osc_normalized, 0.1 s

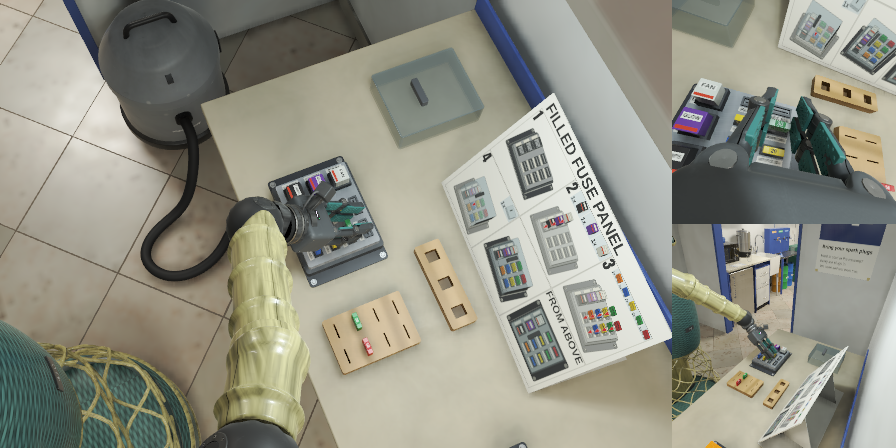R 753 7 94, 73 -7 -68, -9 -100 0, 28. Camera 494 -359 1297, 18 29 -94, 88 -47 2

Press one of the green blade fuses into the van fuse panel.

[-0.001, -0.002, -0.008, 0.000, 0.000, 0.000, 1.00]
